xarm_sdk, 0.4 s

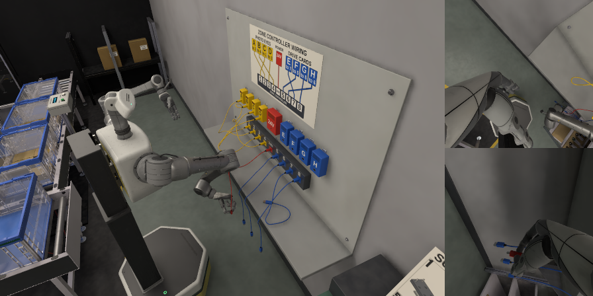R 440 -187 562, -9 -75 -66, 98 -17 5, 0, tips 18 39 122, 19 61 123, 7 49 68, -11 46 60. L 463 408 990, -24 -90 -38, -37 -28 89, 104, tips 9 10 133, 25 -112 135, 6 -113 135, -11 -113 131. Base. Camera -128 -1095 1856, 42 68 -60, 81 -58 -10
right.set_servo_cartesian([439.9, -186.7, 561.6, 175.5, 48.5, 76.8])
right.set_gripper_position(0)
right.move_thumb(17.8, 39.2, 121.9)
right.move_index(19.2, 60.8, 123.3)
right.move_middle(7.3, 48.6, 67.7)
right.move_ring(-10.7, 46.1, 60.4)
left.set_servo_cartesian([462.9, 408.4, 990.0, 113.1, -15.5, -21.3])
left.set_gripper_position(850)
left.move_thumb(8.8, 10.0, 133.1)
left.move_index(24.9, -112.4, 134.9)
left.move_middle(6.5, -112.6, 135.3)
left.move_ring(-11.4, -113.2, 131.3)
base.move(0.0, 0.0, 0.0)

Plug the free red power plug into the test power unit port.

right.set_servo_cartesian([434.1, -185.9, 643.8, 169.4, 36.1, 60.2])
right.move_thumb(19.8, 60.6, 112.3)
right.move_index(23.4, 40.4, 110.8)
right.move_middle(7.3, 47.8, 68.4)
right.move_ring(-10.6, 45.3, 61.0)
left.set_servo_cartesian([463.1, 408.0, 990.1, 113.2, -15.5, -21.3])
left.move_index(24.9, -112.5, 134.8)
base.move(0.1, 0.0, 0.0)
